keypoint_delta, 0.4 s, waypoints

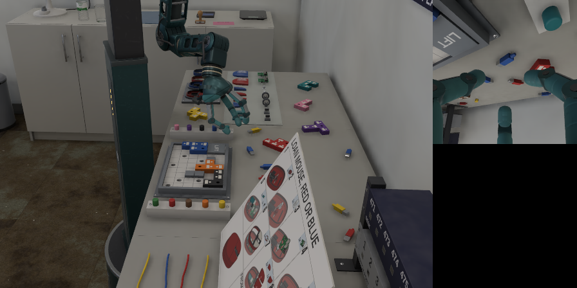R 62 602 1255, 52 79 -32, 81 -33 49, 54, tips 0 -35 153, 30 18 152, -31 18 153. Base. Camera 687, 0 47 88, 100 0 0

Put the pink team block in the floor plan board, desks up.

R567518548590462529550400483t500500500i500500500m500500500 B500500500
